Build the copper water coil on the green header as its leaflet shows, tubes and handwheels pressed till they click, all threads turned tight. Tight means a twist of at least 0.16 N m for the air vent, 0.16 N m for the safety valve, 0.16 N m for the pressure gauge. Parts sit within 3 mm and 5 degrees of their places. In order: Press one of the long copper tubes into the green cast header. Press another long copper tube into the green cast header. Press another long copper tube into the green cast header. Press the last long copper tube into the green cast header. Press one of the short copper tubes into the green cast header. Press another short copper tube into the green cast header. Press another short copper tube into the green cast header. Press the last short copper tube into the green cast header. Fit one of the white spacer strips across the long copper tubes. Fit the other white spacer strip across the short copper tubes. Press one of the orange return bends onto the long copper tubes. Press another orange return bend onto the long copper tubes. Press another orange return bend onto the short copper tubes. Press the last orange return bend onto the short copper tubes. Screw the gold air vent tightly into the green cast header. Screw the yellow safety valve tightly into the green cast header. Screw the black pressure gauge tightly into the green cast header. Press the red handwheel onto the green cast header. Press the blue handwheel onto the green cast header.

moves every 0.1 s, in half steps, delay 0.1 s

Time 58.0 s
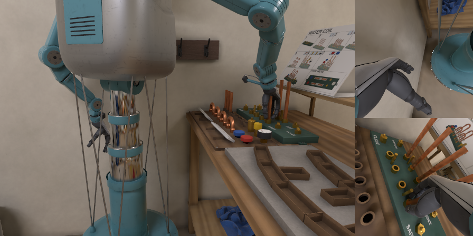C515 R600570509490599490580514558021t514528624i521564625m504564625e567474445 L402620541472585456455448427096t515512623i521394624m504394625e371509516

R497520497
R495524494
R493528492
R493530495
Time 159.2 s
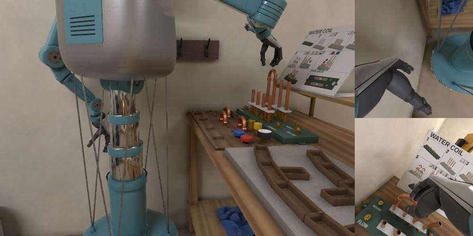C515 R606517546495597523599502511025t515527624i521567625m504567625e571472459 L402620541472585456455448427096t515512623i521394624m504394625e371509516

R427572508487500498500m500501500
R429578507487500498500e480538523
R430578508490500498500e479538524
R430578508490500498500
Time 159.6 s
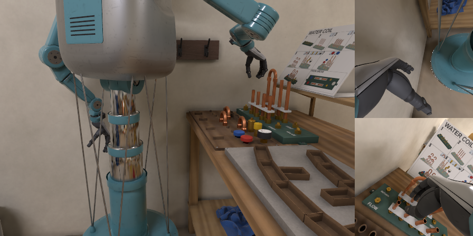C515 R591532547497599514599501511026t515527624i521567625m504568625e568480464 L402620541472585456455448427096t515512623i521394624m504394625e371509516

R429580507489500499500
R429580507489500499500
R432578507490502498500
R434574507490502498500
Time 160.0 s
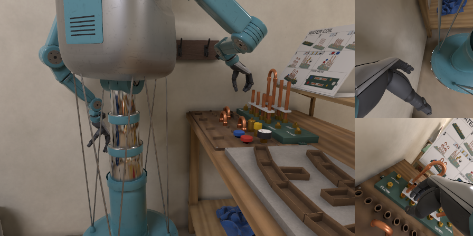C515 R576548549498600507599501511026t515527624i521567625m504568625e561490469 L402620541472585456455448427096t515512623i521394624m504394625e371509516

R439570506490500498500
R450556507493500498500e471526525
R463540503496500498500
R483520502
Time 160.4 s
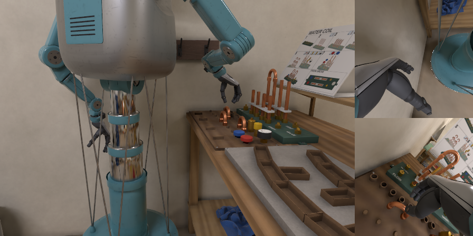C515 R565562550500600501599500510026t515527624i521567625m504568625e553498475 L402620541472585456455448428096t515512623i521394624m504394625e371509516

R494508500
hold
hold
hold
R500514500
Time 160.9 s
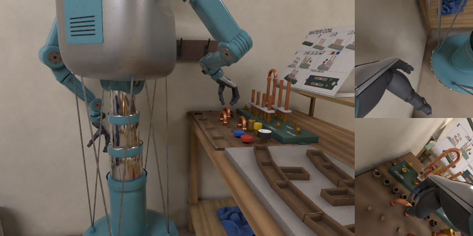C515 R563563550500600500599500510026t515527624i521567625m504568625e552499476 L402620541472585456455448427096t515512623i521394624m504394625e371509516

R497526500t500501500i500499500m500498500
R497528500t500507500i500494500m500492500
R500520500t500510500i500490500m500489500
Rt501502500i500500501m500500499
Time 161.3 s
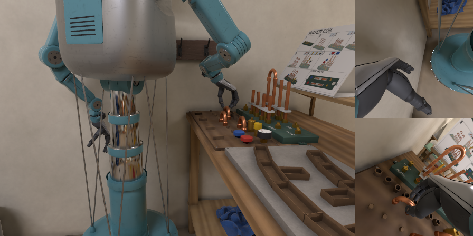C515 R563567549500600500600500510022t515528624i521565625m504566625e550500477 L402620541472585456455448427096t515512623i521394624m504394625e371509516

Rt501506499i500497499m500499499
Rt501509497i500496498m500498499
Rt501511497i500493498m500495499
hold
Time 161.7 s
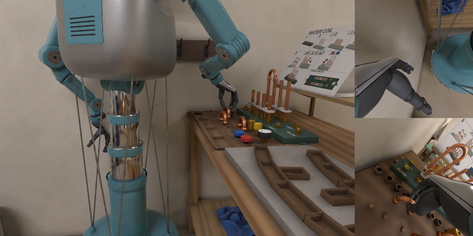C515 R563569550500600500599500510012t516535624i521561625m504562625e550500477 L402620541472585456455448427096t515512623i521394624m504394625e371509516

hold
Ri499494498
hold
hold
R502476499
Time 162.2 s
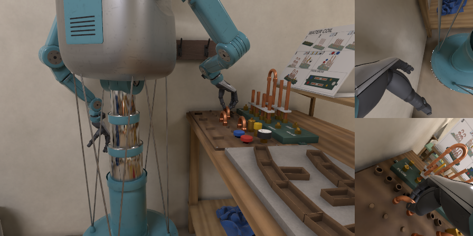C515 R563569550500600500599500510011t516535623i521560625m504561625e550500477 L402620541472585456455448427096t515512623i521394624m504394625e371509516

R506450498
R518424490
R531410481e543462473
R548408473
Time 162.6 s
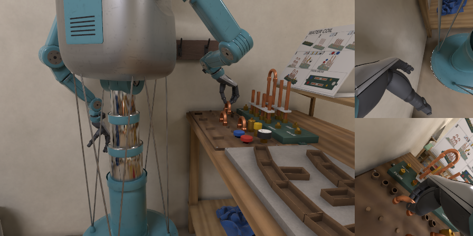C515 R565560549500600501599500510011t516535624i521560625m504561625e553498475 L402620541472585456455448428096t515512623i521394624m504394625e371509516

R562416464
R571424459
R575430455498500501500
R579436454
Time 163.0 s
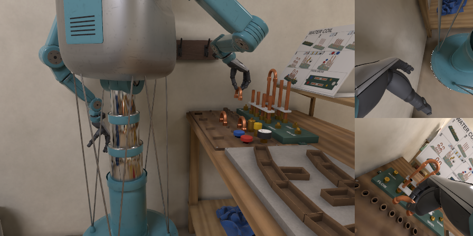C515 R577542542500600501599500510011t516535624i521560625m504561625e563488466 L402620541472585456455448428096t515512623i521394624m504394625e371509516

R584440453e534436448
R585444452
R585446449500500503500
R585446449
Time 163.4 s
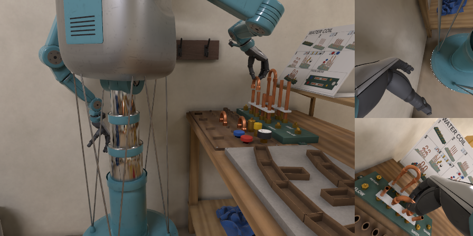C515 R594529532500600500599500510011t516535624i521560625m504561625e570475456 L402620541472585456455448427096t515512623i521394624m504394625e371509516

R584446450
R578452455
R568462462
R548486473
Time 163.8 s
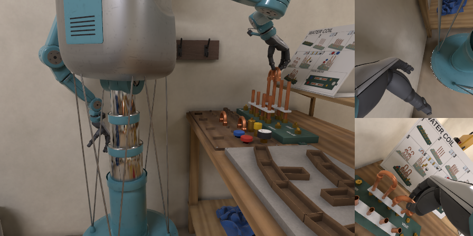C515 R611518522498600500599502510011t516535624i521560625m504561625e572464447 L402620541472585456455448427096t515512623i521394624m504394625e371509516

R528506483
R512512492
hold
hold
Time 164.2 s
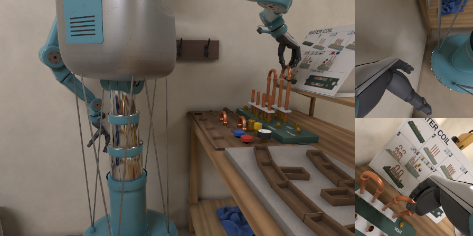C515 R618517518498600500599502510011t516535624i521560625m504561625e573461445 L402620541472585456455448427096t515512623i521394624m504394625e371509516

R500500500t499509497m501496498
hold
R500500500500500497500
R498500501500498494500
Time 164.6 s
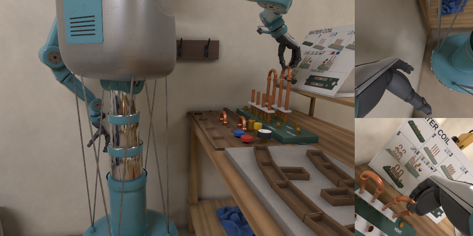C515 R618518518498600500599502510010t515535623i521560625m504561624e572461445 L402620541472585456455448427096t515512623i521394624m504394625e371509516

R498502501500496494500
R497502500500496494500
R499504498500498494500
R500508500
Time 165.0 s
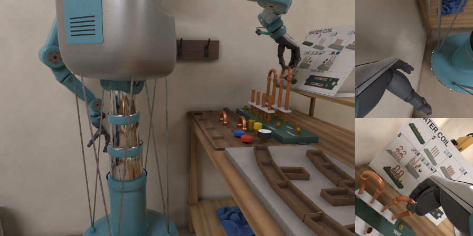C515 R618518518502600500599498512010t515535623i521560625m505561624e572461445 L402620541472585456455448427096t515512623i521394624m504394625e371509516

R500510500
R500510500
R500508500
R500508500
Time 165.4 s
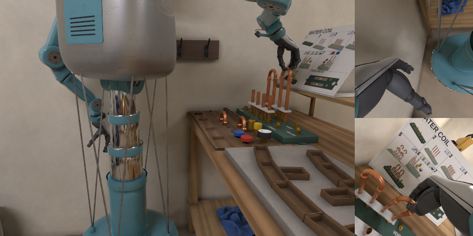C515 R618520518504600500599496512010t515535623i521560625m505561624e572462444 L402620541472585456455448427096t515512623i521394624m504394625e371509516

R500508500t501509498m500496499
R500510500
R500510500
R500510500
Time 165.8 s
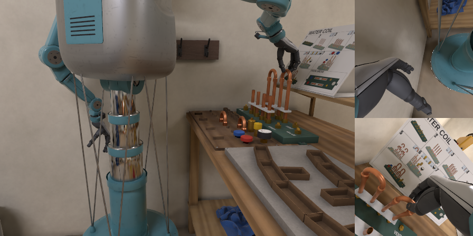C515 R618522518504600501599496512010t515535624i521560625m504561625e572463445 L402620541472585456455448427096t515512623i521394624m504394625e371509516

R500506500
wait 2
Rt500504498i500497499m500498499
R500500500t500499500i500499500m500499500
R500498500i500501500m500501500
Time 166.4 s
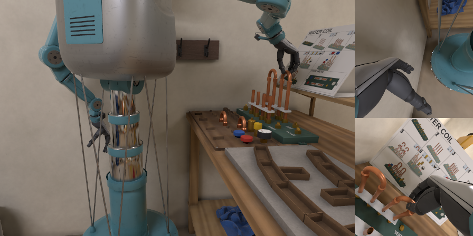C515 R618523518504600501599496512011t515535624i521560625m504561625e572463445 L402620541472585456455448427096t515512623i521394624m504394625e371509516

R500492500t500499500i500502500m500502500
R496474501t500498500i500503500m500503500
R487460501i500503500m500503500
R470468502t500494500i500505500m500505500
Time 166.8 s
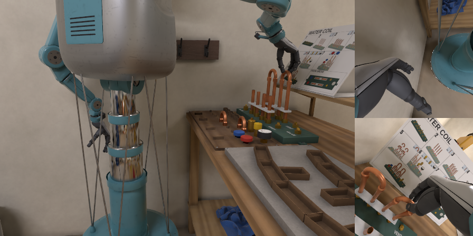C515 R618520518504600500599496512014t515533624i521562625m504562625e572462445 L402620541472585456455448427096t515512623i521394624m504394625e371509516

R449492505t500494500
R429524507498502501500
R415548506
R407562507500500503500e492530507
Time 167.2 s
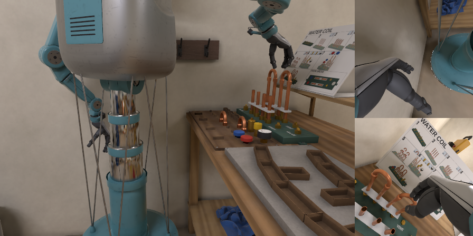C515 R608518519504600500599496512025t515527624i521567625m504567625e572461443 L402620541472585456455448427096t515512623i521394624m504394625e371509516

R407564507
R407564507500500503500
R407564507500502503500
R409566508500502503500
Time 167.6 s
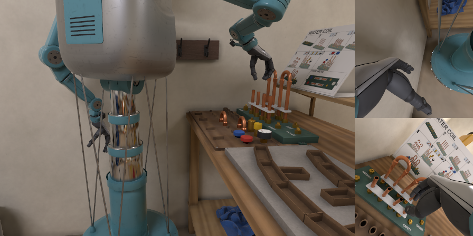C515 R589531520502600500599498512026t515526624i521567625m504567625e570469445 L402620541472585456455448427096t515512623i521394624m504394625e371509516

R409566508
R410568507500500503500
R413570507500502503500
R420574506e460558524
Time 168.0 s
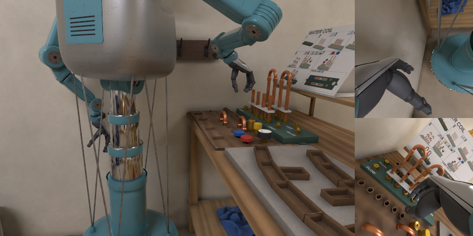C515 R570545522501600500599499511026t515526624i521567625m504567625e563483449 L402620541472585456455448427096t515512623i521394624m504394625e371509516

R427574505e462552523
R450564504
R473550503
R490528501
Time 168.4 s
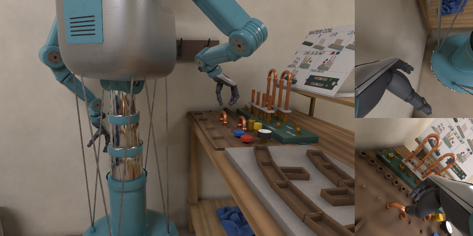C515 R555560523500600500599500510026t515526624i521567625m504567625e555494454 L402620541472585456455448428096t515512623i521394624m504394625e371509516

hold
R500502500
R500500500
hold
R500506500
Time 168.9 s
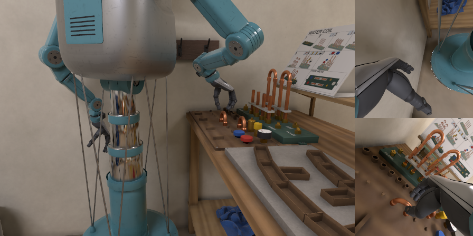C515 R554564523500600500599500510026t515526624i521567625m504567625e554496454 L402620541472585456455448427096t515512623i521394624m504394625e371509516

R500520500
R500528500t500505500i500497500m500495500
R500524500t500510500i500491500m500490500
R500516500t500510500i500490500
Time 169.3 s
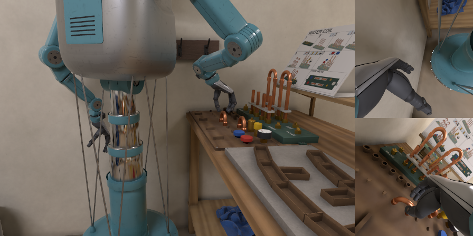C515 R554567523500600500599500510025t515527624i521567625m504566625e553497454 L402620541472585456455448427096t515512623i521394624m504394625e371509516

Rt500502500i500499500m500500499
Rt501505498i500499499m500500499
Rt501510496i500497498m500498498
Ri500495498m500497499
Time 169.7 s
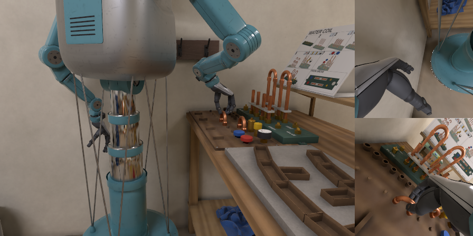C515 R554569523500600500599500510013t515533624i521561625m504561625e552498455 L402620541472585456455448427096t515512623i521394624m504394625e371509516

Rt501508498i500494498m500496499
hold
hold
hold
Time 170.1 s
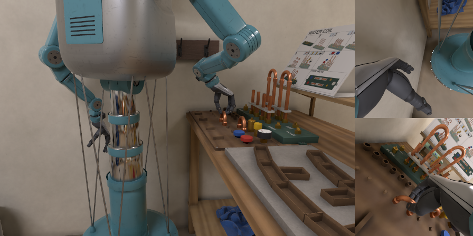C515 R554569523500600500599500510011t515535623i521561624m504561625e552498455 L402620541472585456455448427096t515512623i521394624m504394625e371509516

hold
R501476502
R504448502
R512418508e530472498
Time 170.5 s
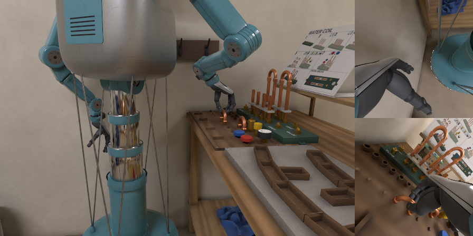C515 R554566523500600500599500510011t515535624i521561624m504561625e552497454 L402620541472585456455448427096t515512623i521394624m504394625e371509516

R525402513e537464502
R544400523e538462510
R560410532e534464515
R575428540499500498500e531468523
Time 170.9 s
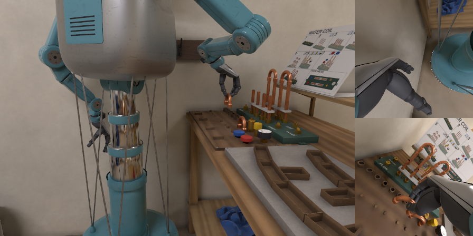C515 R560546526500600500599500510011t515535624i521561624m504560625e559490455 L402620541472585456455448427096t515512623i521394624m504394625e371509516

R586444547500500497500
R593458551500500497500
R597466553
R596472551500500497500
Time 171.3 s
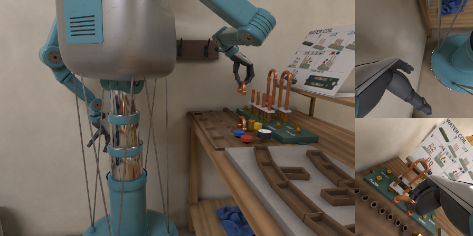C515 R578535536501600500599499510011t515535624i521561624m504560625e564485460 L402620541472585456455448427096t515512623i521394624m504394625e371509516

R589478547
R566490535
R541504522
R521508511
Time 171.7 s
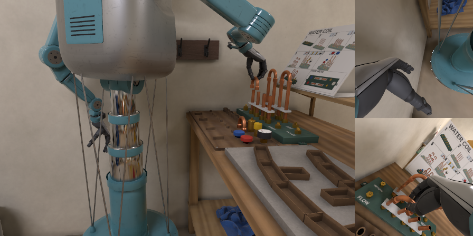C515 R595532545502600500599498510011t515535624i521561624m504560625e566483468 L402620541472585456455448427096t515512623i521394624m504394625e371509516

hold
R500500500
R499500498502500499500t500509497m500496498
hold
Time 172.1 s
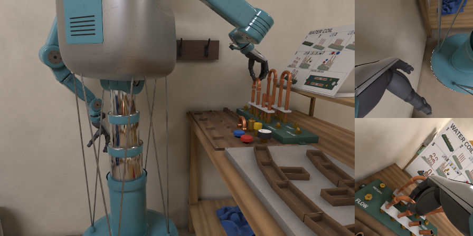C515 R596533546502600500599498510011t515535624i521561624m504560625e566483470 L402620541472585456455448427096t515512623i521394624m504394625e371509516

hold
R500500500499498498500
R498502501497496497500
R498504501497496497500
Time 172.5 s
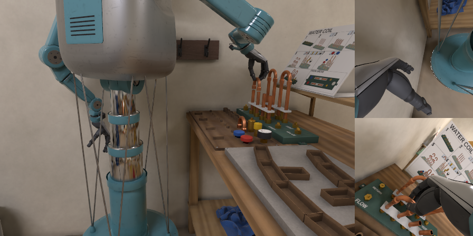C515 R596533546503600500599497511010t515535624i521561624m504560624e566483470 L402620541472585456455448427096t515512623i521394624m504394625e371509516

R498506501
R500508500
R500508500
R500510500
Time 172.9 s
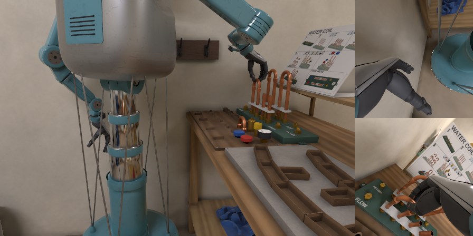C515 R596534546504600499599496512010t515535624i521561624m504560624e566483470 L402620541472585456455448427096t515512623i521394624m504394625e371509516

R500510500
R502510499e503496500
R502508499
R500508500
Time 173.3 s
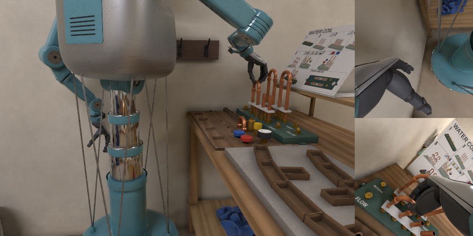C515 R596536546504600499599496512010t515535624i521561624m504560624e566484470 L402620541472585456455448427096t515512623i521394624m504394625e371509516

R498508501
R500508500
hold
hold
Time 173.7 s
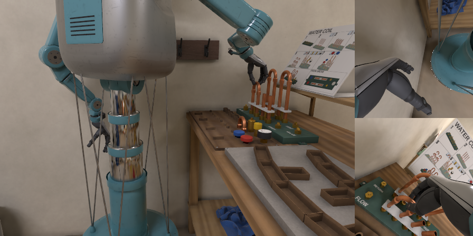C515 R596538546505600499599496512010t515535623i521561624m504560624e566484470 L402620541472585456455448427096t515512623i521394624m504394625e371509516

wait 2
R499500498t500506498i500496499
R500498500t500502500i500499500m500499500
R500496500t500499500i500501500m500501500
R500492500t500499500i500501500m500502500
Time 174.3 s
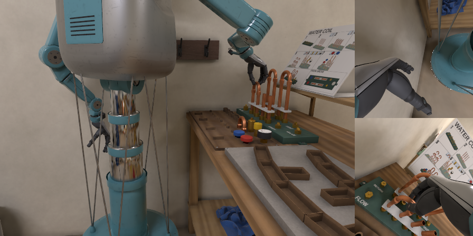C515 R596538546504600499599496512012t515534624i521561625m504561625e566484470 L402620541472585456455448427096t515512623i521394624m504394625e371509516

R496476495t500498500i500502500m500502500
R492464488498498501500t500498500i500503500m500503500
R483472472496500501500t500495500i500505500m500505500
R473490454494500500500t500494500
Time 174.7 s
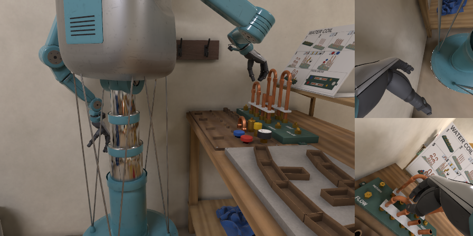C515 R595533544504600498599496513017t515532624i521564625m504563625e567482469 L402620541472585456455448427096t515512623i521394624m504394625e371509516

R460514437493502501500i500503501m500503501
R455532428491502502500
R451544423491502502500
R453548422491502502500e495492449
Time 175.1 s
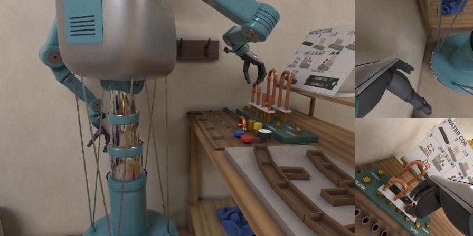C515 R587536531504600493599497512026t515527624i521568625m504567625e567481459 L402620541472585456455448427096t515512623i521394624m504394625e371509516

R454550423491502502500e496490453
R454550426491502502500
R452552427491502502500t500499501
R456556429490502501500
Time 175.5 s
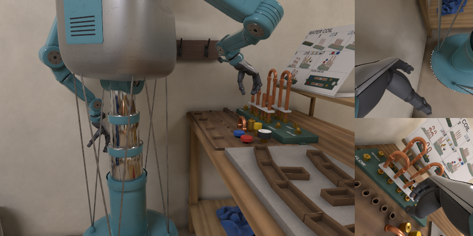C515 R577547514503599487599499511026t515527624i521568626m504567626e565480449 L402620541472585456455448427096t515512623i521394624m504394625e371509516

R462562435491500502500
R465562445
R475556463
R487544479
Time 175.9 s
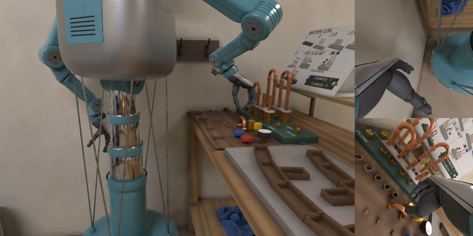C515 R569559501501599483599500511027t515526625i521568626m504567626e562481443 L402620541472585456455448427096t515512623i521394624m504394625e371509516

R496524493
R499508498
hold
hold
hold
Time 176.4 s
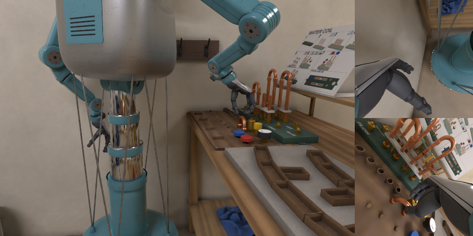C515 R568563500501599483599500511027t515526625i521568626m504567626e560483442 L402620541472585456455448427096t515512623i521394624m504394625e371509516

R501514502499506498500
R501528502499508498500t500504500i500497500m500497500
R500528500500506500500t500507500i500491500m500491500
R500520500i500494500m500494500
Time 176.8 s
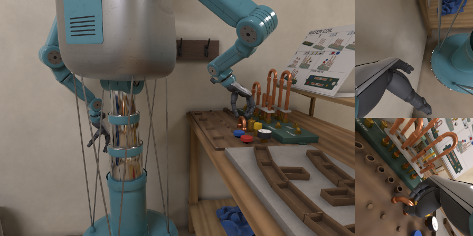C515 R569567500501598482600500507024t515527625i521566626m504566626e559486443 L402620541472585456455448427096t515512623i521394624m504394625e371509516

R500510500t500506500i500494500m500494500
Rt500506500i500496500m500496500
Rt501504499i500496499m500498499
Rt501508497i499494498m500497498
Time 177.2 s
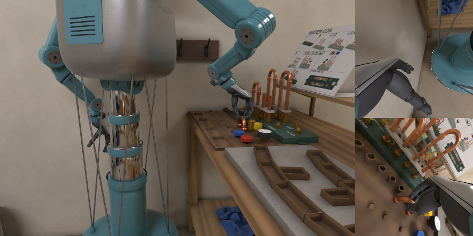C515 R569569500501598483600500507012t515533625i522560626m504560626e558487444 L402620541472585456455448427096t515512623i521394624m504394625e371509516

Rt501511496i499493497m501496498
hold
R500500500t501513496i500492497m500495498
hold
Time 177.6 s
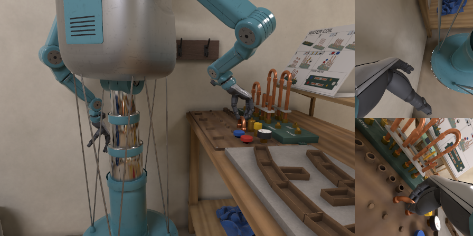C515 R569569500501598483600500507010t515534624i521559625m504559625e558487444 L402620541472585456455448427096t515512623i521394624m504394625e371509516

hold
R500480500
R501456502e519474497
R508432503
R515416508
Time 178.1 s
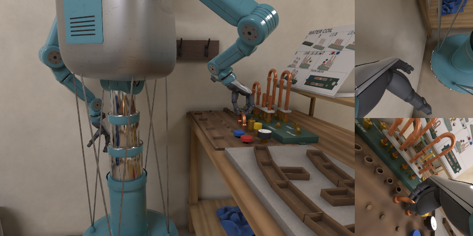C515 R569563500501598483600500507010t515534624i522559625m504559625e560485443 L402620541472585456455448427096t515512623i521394624m504394625e371509516

R526410514
R538412522
R550422530499498498500
R561432537499496496500
